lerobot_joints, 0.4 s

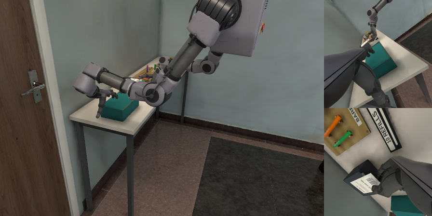R joints 15 15 72 48 -51 131, 621 -311 76, 85 52 -9, -7 -5 -100, 20, tips 15 29 125, 22 65 125, 5 64 126, -11 40 66, -27 38 60. L joints 24 6 76 52 -93 -77, 526 177 97, 1 -17 -99, -14 98 -17, 96, tips 15 37 107, 29 -132 104, 5 -133 105, -19 -133 102, -45 -125 82. Torso joints 547. Base. Camera -133 966 624, 37 -81 -45, -90 -44 5
{"right_j1.pos": 14.9, "right_j2.pos": 14.8, "right_j3.pos": 71.9, "right_j4.pos": 48.4, "right_j5.pos": -50.8, "right_j6.pos": 130.9, "right_grip.pos": 21, "right_thumb_x.pos": 15.1, "right_thumb_y.pos": 29.5, "right_thumb_z.pos": 124.6, "right_index_x.pos": 22.0, "right_index_y.pos": 64.6, "right_index_z.pos": 125.2, "right_middle_x.pos": 5.0, "right_middle_y.pos": 64.1, "right_middle_z.pos": 125.8, "right_ring_x.pos": -11.3, "right_ring_y.pos": 40.2, "right_ring_z.pos": 66.1, "right_little_x.pos": -27.0, "right_little_y.pos": 37.6, "right_little_z.pos": 60.0, "left_j1.pos": 24.3, "left_j2.pos": 6.0, "left_j3.pos": 76.1, "left_j4.pos": 52.1, "left_j5.pos": -93.1, "left_j6.pos": -77.4, "left_grip.pos": 100, "left_thumb_x.pos": 15.0, "left_thumb_y.pos": 37.4, "left_thumb_z.pos": 107.1, "left_index_x.pos": 29.0, "left_index_y.pos": -131.9, "left_index_z.pos": 104.1, "left_middle_x.pos": 5.0, "left_middle_y.pos": -133.5, "left_middle_z.pos": 105.3, "left_ring_x.pos": -18.9, "left_ring_y.pos": -132.9, "left_ring_z.pos": 101.8, "left_little_x.pos": -45.0, "left_little_y.pos": -125.0, "left_little_z.pos": 81.8, "t1.pos": 547.0, "forward.pos": 0.0, "left.pos": 0.0, "turn_left.pos": 0.0}

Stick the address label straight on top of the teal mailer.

{"right_j1.pos": 14.9, "right_j2.pos": 14.8, "right_j3.pos": 72.0, "right_j4.pos": 48.4, "right_j5.pos": -50.8, "right_j6.pos": 131.0, "right_grip.pos": 12, "right_thumb_x.pos": 15.1, "right_thumb_y.pos": 35.5, "right_thumb_z.pos": 124.6, "right_index_x.pos": 22.0, "right_index_y.pos": 60.6, "right_index_z.pos": 125.2, "right_middle_x.pos": 5.0, "right_middle_y.pos": 58.1, "right_middle_z.pos": 125.8, "right_ring_x.pos": -11.3, "right_ring_y.pos": 40.2, "right_ring_z.pos": 65.4, "right_little_x.pos": -27.0, "right_little_y.pos": 37.6, "right_little_z.pos": 60.1, "left_j1.pos": 24.3, "left_j2.pos": 6.0, "left_j3.pos": 76.1, "left_j4.pos": 52.1, "left_j5.pos": -93.1, "left_j6.pos": -77.4, "left_grip.pos": 100, "left_thumb_x.pos": 15.0, "left_thumb_y.pos": 36.8, "left_thumb_z.pos": 107.6, "left_index_x.pos": 29.1, "left_index_y.pos": -131.9, "left_index_z.pos": 104.1, "left_middle_x.pos": 5.0, "left_middle_y.pos": -133.6, "left_middle_z.pos": 105.3, "left_ring_x.pos": -19.4, "left_ring_y.pos": -132.6, "left_ring_z.pos": 101.6, "left_little_x.pos": -44.9, "left_little_y.pos": -124.6, "left_little_z.pos": 82.5, "t1.pos": 546.9, "forward.pos": 0.3, "left.pos": -0.1, "turn_left.pos": 0.0}
